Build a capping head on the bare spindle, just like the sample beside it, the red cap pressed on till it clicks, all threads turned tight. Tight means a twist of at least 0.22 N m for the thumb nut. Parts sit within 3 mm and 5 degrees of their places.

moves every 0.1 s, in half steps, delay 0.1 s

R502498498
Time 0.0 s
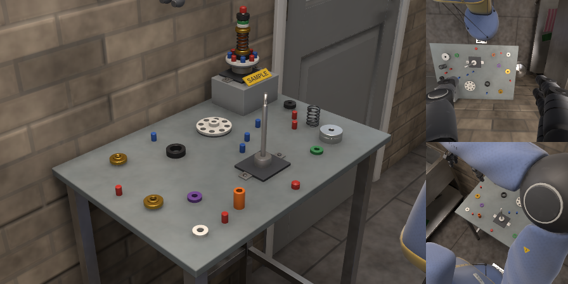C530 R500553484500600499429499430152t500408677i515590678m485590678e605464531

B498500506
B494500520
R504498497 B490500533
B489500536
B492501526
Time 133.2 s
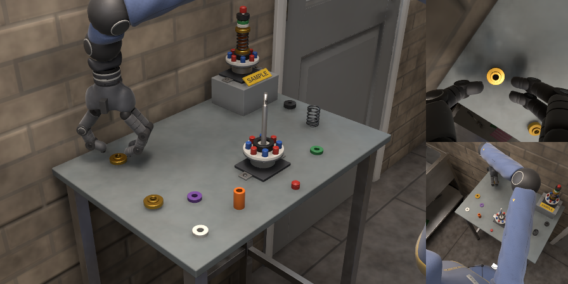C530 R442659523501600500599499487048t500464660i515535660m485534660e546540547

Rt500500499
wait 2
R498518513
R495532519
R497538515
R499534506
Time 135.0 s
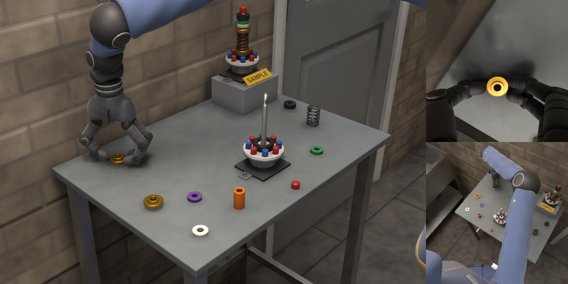C530 R441667525500600500599500487035t500470659i515528660m485528660e545545548

Ri500501500m500496500
Rt500499500i500499500m500501500
Rt500503499m500500499
Rt500504499i500497499m500499499
Rt500502499i500499499m500499500
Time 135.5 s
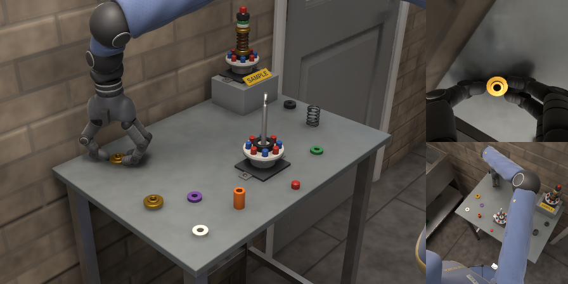C530 R441667525500600500599500487034t500470659i515527660m485525660e545545548

Rt500502499i500497499m500498500
Rt500503499
hold
R500500502i500497499m500497499
R500486502t500503499
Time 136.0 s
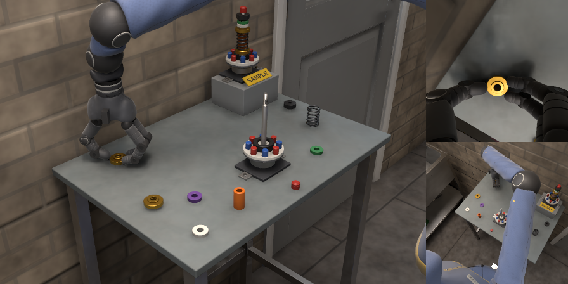C530 R441667525500600500599500487032t500471658i515526660m485525660e545545548

R504466501
R523446502t500504499i500497499m500497499
R545436502
R567438502i500496499
R581442500m500496499e552436543
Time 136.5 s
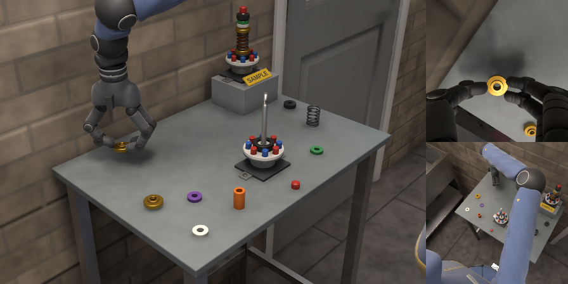C530 R446656525500600501599500487031t500472659i515526660m485524660e550536553

R589446498t500505498e556436543
R591450498498500498500m500496498e556442541
R589454498t500506498i500495498m500495498
R591452498
R591454496
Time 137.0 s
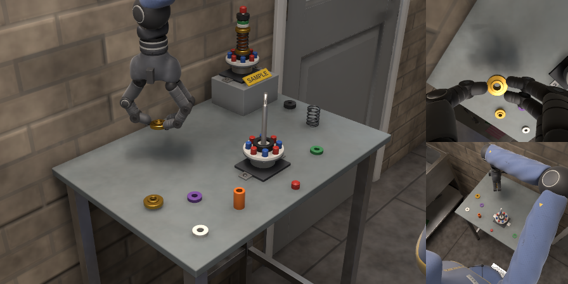C530 R469641524499600500599501487031t500472659i515525660m485524660e567521568

R593454498
R593454498
R591454498e559454522
R593454498e560454520
R593456498e560460520
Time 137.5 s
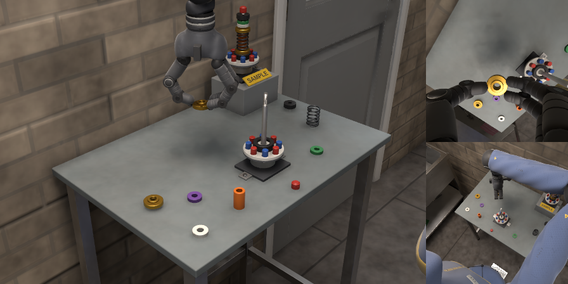C530 R494628522499600500599501487031t500472659i515525660m485524660e585509580

R593458498e560464520
R591460498e560466516
R583466497e553470513
R571478498e542476509
R551490499
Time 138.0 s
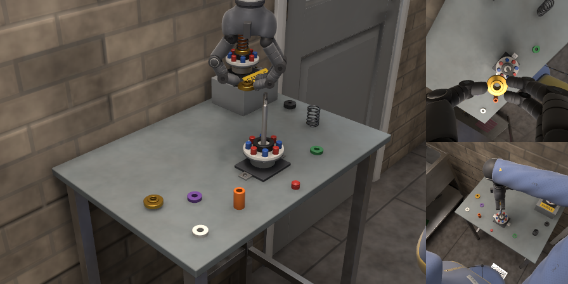C530 R519616520499600500599501487031t500472659i515525660m485524660e604501588

R531502501
R513506502500500498500
hold
hold
R501504504
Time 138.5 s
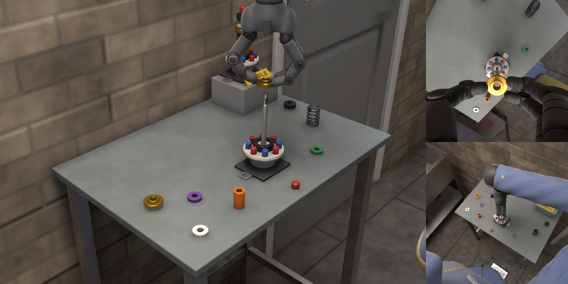C530 R527615520500600500599500487031t500472659i515525660m485524660e609500590

R501514504
R500524502
R500528502
R500528502
R501534504
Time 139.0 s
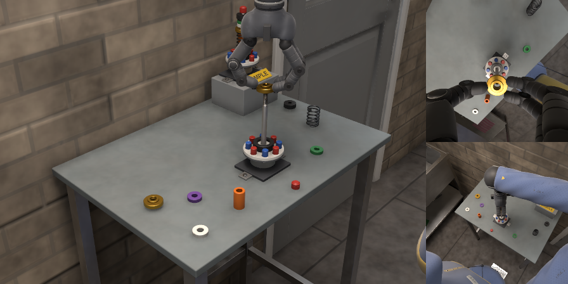C530 R527619520500600500599500486031t500472659i515525660m485524660e608502591

R499542504
R498554502
R500566502
R500570502
R500570502
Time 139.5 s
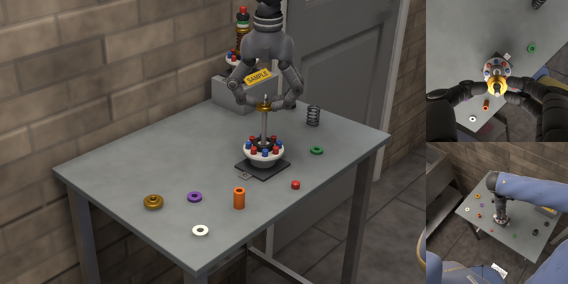C530 R527631520500600500599500486031t500472659i515525660m485524660e602510593

R500562502
R501552504
R501540504
R500526502
R500514502
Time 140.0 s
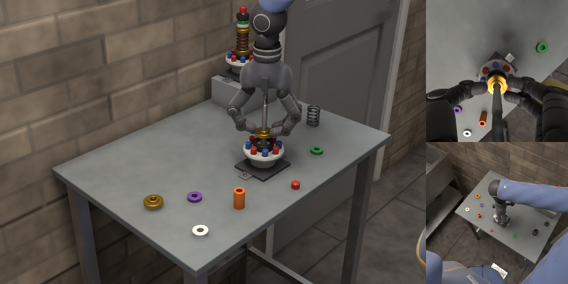C530 R527646520500600500599500486031t500472659i515525660m485524660e596519596

hold
hold
hold
Rt500503498i500498499m500498499
Rt500499500i500499500m500499500
Rt500498500i500502500m500502500
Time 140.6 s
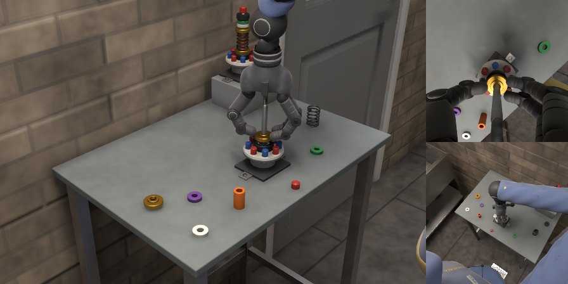C530 R527648520500600500599500486031t500471659i515525660m485524660e596520596

Rt500497500i500503500m500503500
Rt500493500i500508500m500509500
Rt500495500
Rm500506500
hold
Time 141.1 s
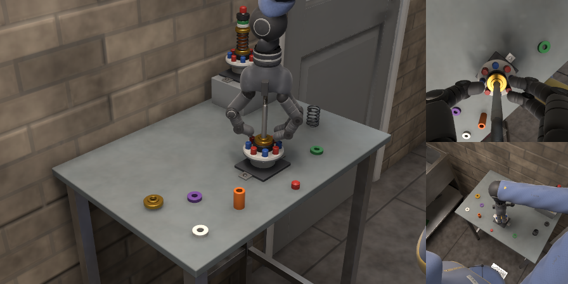C530 R527648520500600500599500486044t500466659i515532660m485531660e596520596

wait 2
R498494500
R498480498
R493476485
R486486466t500501499
R475502441e442488447
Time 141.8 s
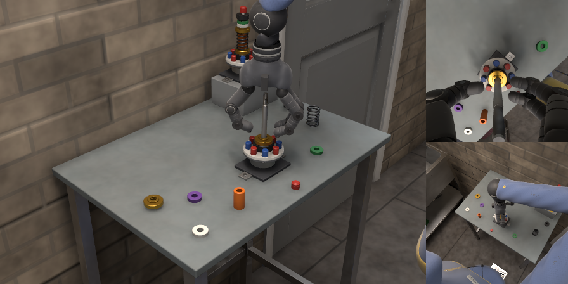C530 R526644518500600500599500486045t500465659i515533660m485533660e596518595

R467518418e421498433
R463526407e409508423
R462528403e411512422
R463524407
R467522417
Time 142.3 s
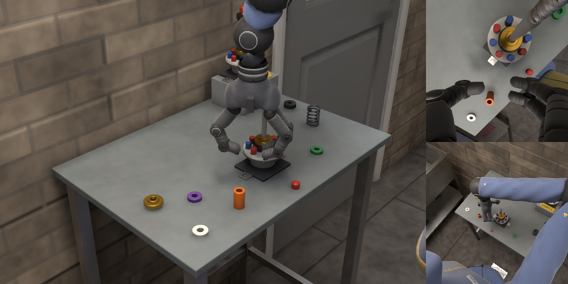C530 R518647496500600500599500486045t500466658i515533660m485533660e577519579

R473524438
R483526464
R493522485
R497514496
hold
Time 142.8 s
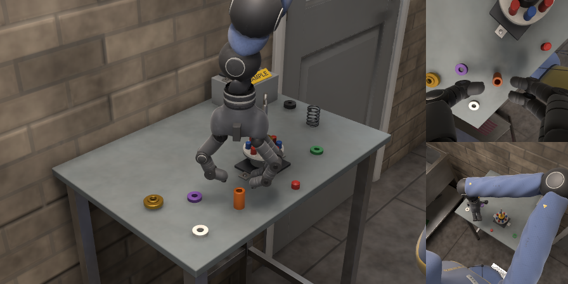C530 R512653481500600500599500486045t500466658i515533660m485533660e565524568

hold
hold
hold
R501520504t500506501i500495500m500495500
R501536504
R501542504t500506500i500495500m500495500e479518483
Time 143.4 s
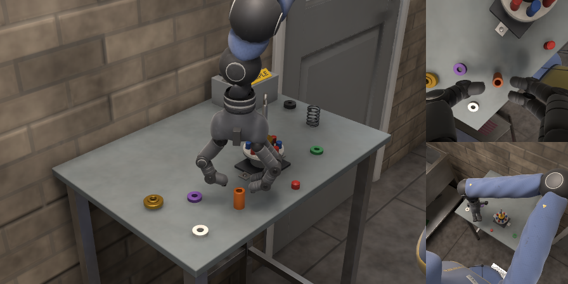C530 R512656480500600500599500486040t500468659i515531660m485531660e564526568

R499534504t500504500i500495500m500495500
R500520502i500495500m500495500
Rt500502500i500495500m500495500
Rt500502500i500495500m500495500
Rt500503500i500495500m500495500
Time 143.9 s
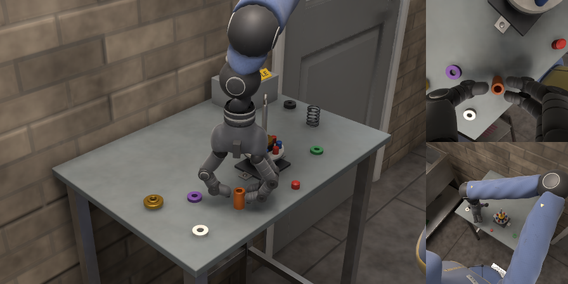C530 R512662481500600500599500486028t500474659i515524660m485524660e562530568

Rt500503500i500495500m500495500
Rt500504500i500495500m500495500
Rt500504500i500495500m500495500
Rt500504500i500495500m500495500
Rt500501500i500498500m500495500
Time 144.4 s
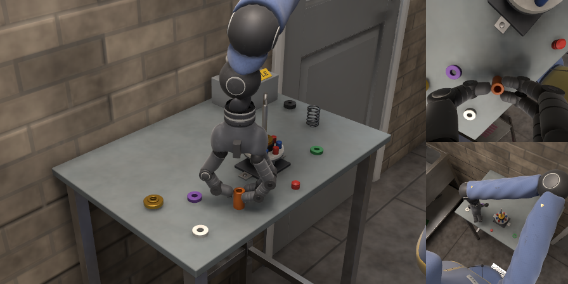C530 R512662481500600500599500486016t500478659i515517660m485517660e562530568

Rt500499499i500500499m500498500
Rt500502498i500498499
Rt500504497i500497498m500499498
Rt500504499m500500499
Rt500503499m500499499
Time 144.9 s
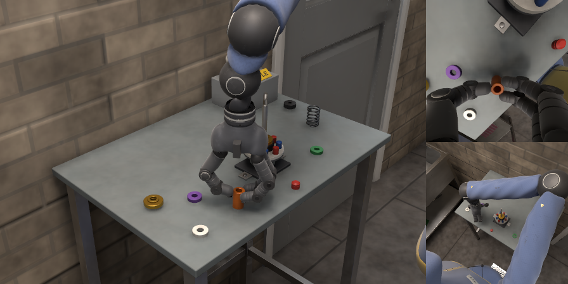C530 R512662481500600500599500486014t500479658i515516660m485515660e562529568

Rm500498499
hold
hold
R501484504
R501462508
R504440522
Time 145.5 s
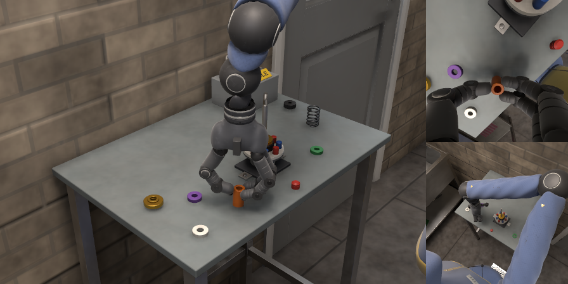C530 R512659481500600500599500486014t500479658i515516660m485515660e563529568

R505424538
R507416554e551438515
R509414561t500503499i500496499e558436518
R512416565i500496498m500497498e560442520
R514420567t500504498e560448520
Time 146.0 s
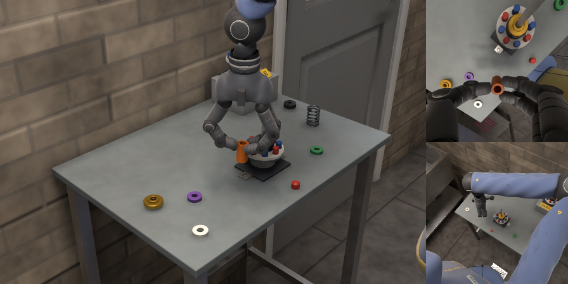C530 R514637493499600500599501486014t500479658i515516660m485515660e576515575

R518420568e564448519
R524422567t500505498i500495498m500497499e566450519
R533426569e570454518
R537434569e570458518
R535446561e561466513
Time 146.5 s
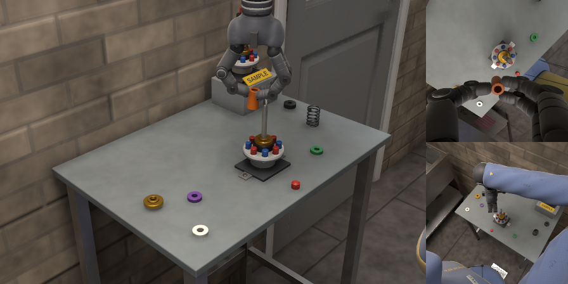C530 R521616510499600500599501487013t500480658i515516660m485514659e597503585

R529464550e546476510
R520486535
R512502522t500503500
R504508511t500502500
hold
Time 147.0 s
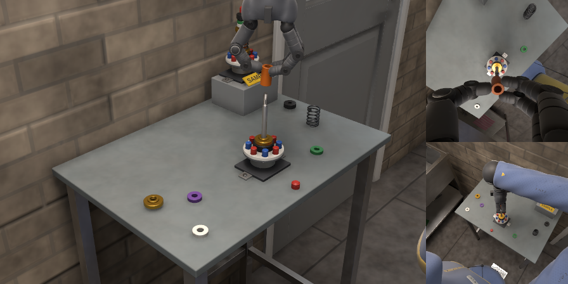C530 R527609520500600500599500487013t500480659i515516660m485514660e611499590

Rm500498499
hold
R501504504t500504498i500496498
R501514504
R499524504
R499528504
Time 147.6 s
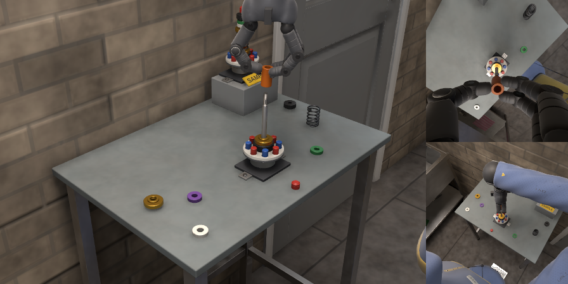C530 R527610520500600500599500487013t500480659i515516660m485514660e610500591

R499526504
R501526504
R499530504
R499536504
R498542502
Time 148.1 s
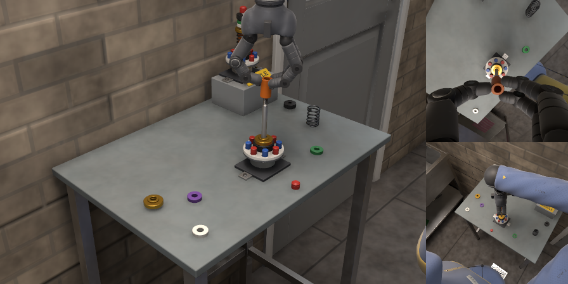C530 R527617520500600500599500487013t500480659i515516660m485514660e608504592

R498548502
R499550504
R499556504
R501562504
R499558504m500497499
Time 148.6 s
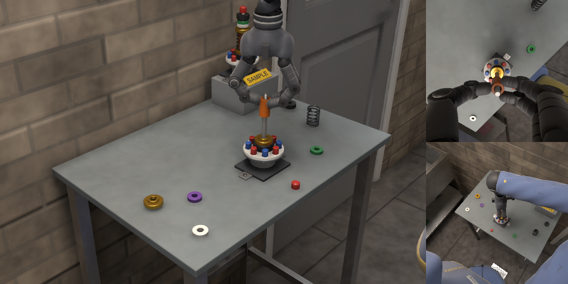C530 R527629520500600500599500486013t500480659i515516660m485515660e603512595

R499546504t500504498
R501534504t500505498i500495498m500496499
R501524504
R501514504
hold
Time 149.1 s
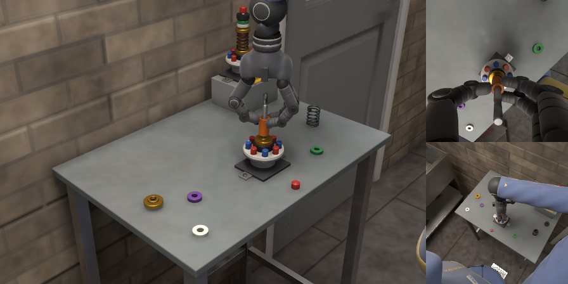C530 R527640520500600500599500486013t500480659i515516660m485515660e598519597

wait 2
Rt500502499i500497499m500498499
Rt500500499i500499500m500499500
Rt500498500i500502500m500502500
Rt500497500i500503500m500503500
Rt500496500i500505500m500505500
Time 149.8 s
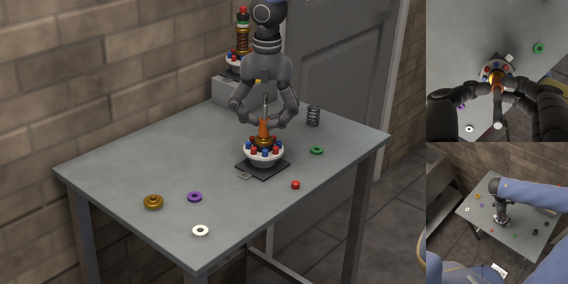C530 R527641520500600500599500486015t500478659i515516661m485515660e598519597

Rt500493500i500509500m500511500
Rt500486501i500516500m500517500
Rt500489501
Rt500493501
hold
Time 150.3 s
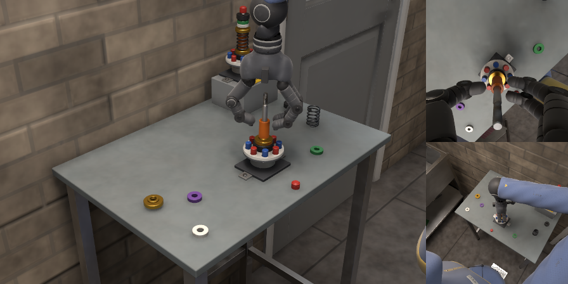C530 R527641520500600500599500486042t500466659i515531661m485530660e598519597

Rt500500499
Ri500500499
R501494504
R501480506
R507478519
R519486537
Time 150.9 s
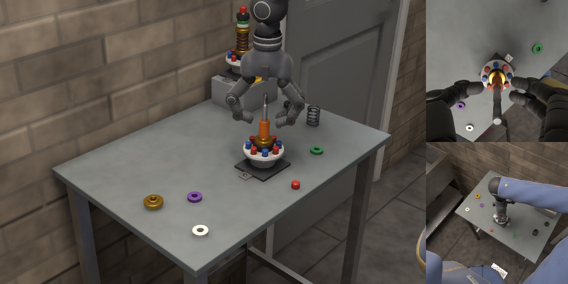C530 R527638521500600500599500486047t500464659i515534660m485534660e600518597

R531498560e544490521
R542512578e559500532
R550522587e566510539
R555528590e570516540
R556528587e574514538
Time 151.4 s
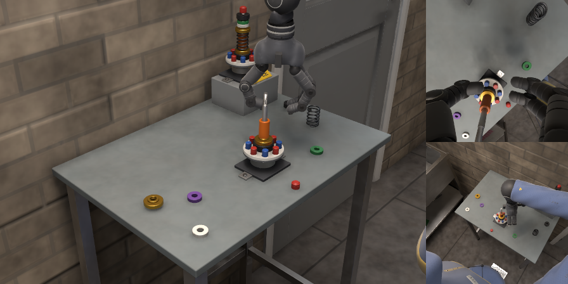C530 R536638537500600500599500486047t500464659i515534660m485534660e615519606

R560526587
R564522584
R568522583e582514528
R563524578e580514524
R557528571e571516520
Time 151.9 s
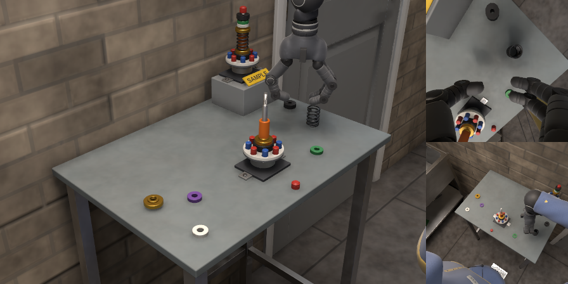C530 R553644560499600500599501486047t500464659i515534660m485534660e640525618

R544528553
R526526534
R511522516
R503514508
R501506504
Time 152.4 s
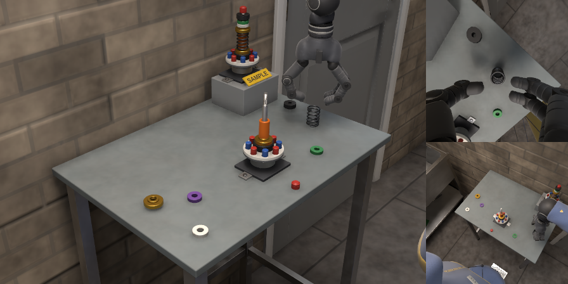C530 R563651571500600500599500486047t500464659i515534660m485534660e653531623

hold
hold
hold
R502514510t500504500i500495500m500495500
R503524516
R502532514m500495500
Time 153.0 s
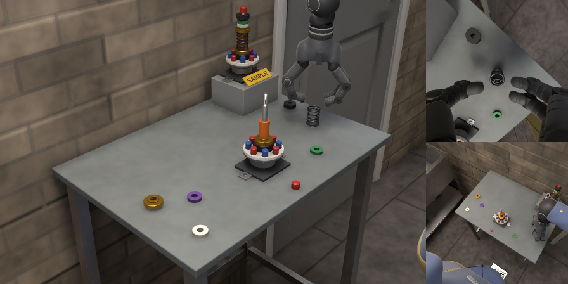C530 R564652572500600500599500486046t500465659i515533660m485533660e654531623

R499532508t500506500i500495500m500495500
R499530504i500495500m500495500
R498524502m500495500
R500514502t500503500i500495500m500495500
R501506504i500495500m500495500
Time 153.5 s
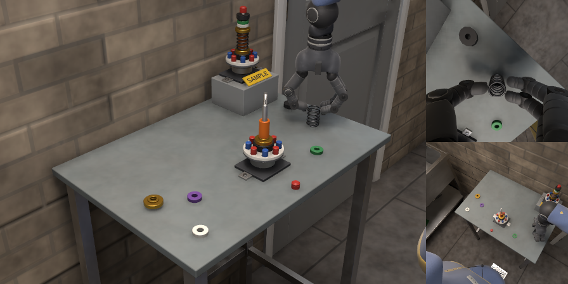C530 R564659574500600500599500486031t500472659i515526660m485526660e652536624

Rt500498500m500501500
Ri500495501
Ri500496501
Ri500495500
Ri500494500
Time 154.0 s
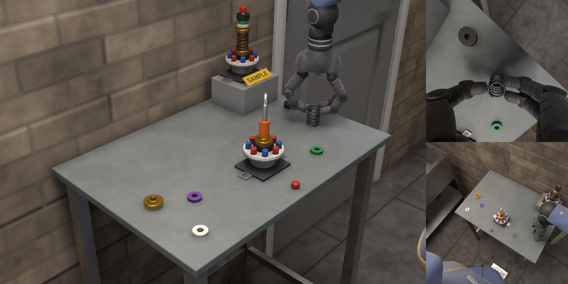C530 R564659574500600500599500486029t500471659i515520661m485525660e653536625

Ri500494500
Ri500495500
Rt500504499i500500499m500499500
Rt500505498m500498499
Rt500505499i500501499
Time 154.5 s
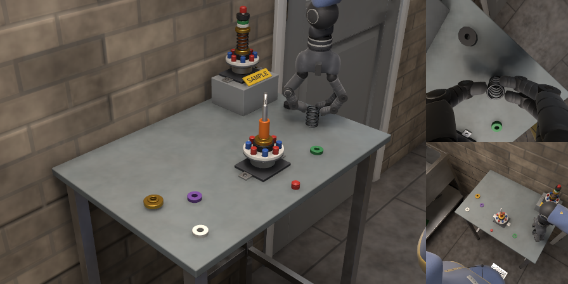C530 R564659574500600500599500486026t500471659i515513661m485525660e653536625

Rt500504499i500498499m500497499
Ri500498499
Rm500496499
hold
R498500502t500504499i500498499m500496499
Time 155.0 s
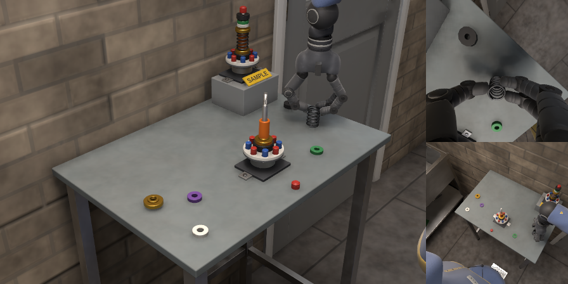C530 R564659574500600500599500486023t500474658i515514660m485525660e653536625

R498482500m500496499e498476490
R495462497m500495499e500462486
R483442485i500497499m500495498
R466430469
R451426454t500504498m500494498
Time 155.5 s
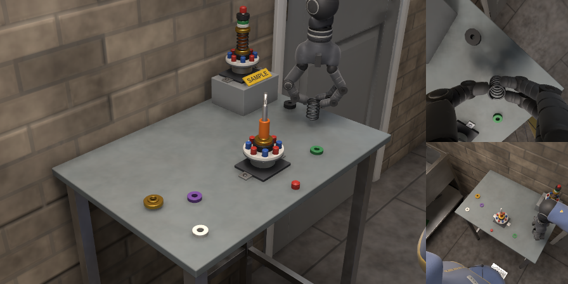C530 R562651572499600500599501486022t500475659i515514659m485525660e652531622

R445430445t500505498e438440460
R444434439e433438455
R446436436e434436451
R447436432e439414434
R451440430e443416429
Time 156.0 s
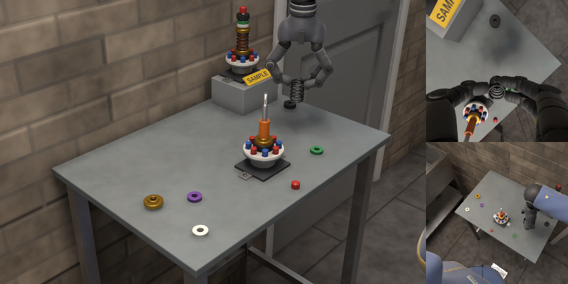C530 R548631556500600501599500486021t500475659i515513659m485524660e637516613

R452440425e442436437
R452442425e441452443
R452444425e441456441
R454448425e445458441
R457454430
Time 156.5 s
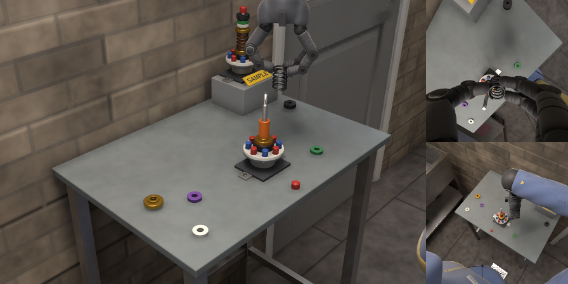C530 R535614535500600501599500486021t500475659i515513659m485524660e623500597

R465466439
R477486459
R484500477
hold
R498504500
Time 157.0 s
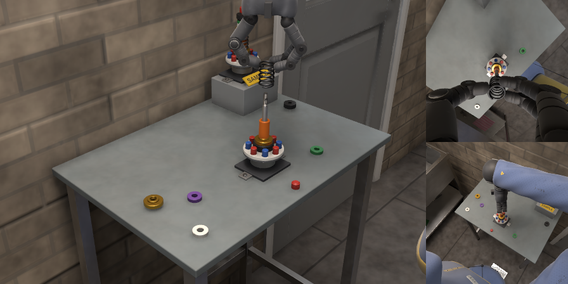C530 R527607520500600500599500487021t500475659i515513659m485524660e613495588

hold
hold
R499504504
R499514504
R499524504
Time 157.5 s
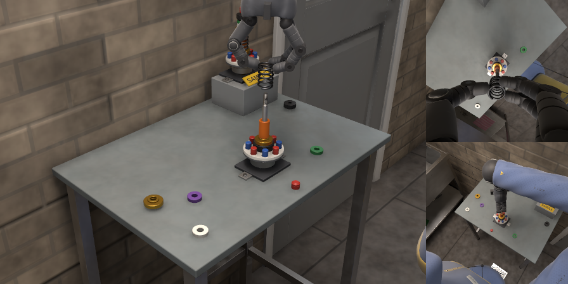C530 R527607520500600500599500487021t500475659i515513659m485524660e612495588

R501526504
R500526502
R500528502
R500532502
R498536502
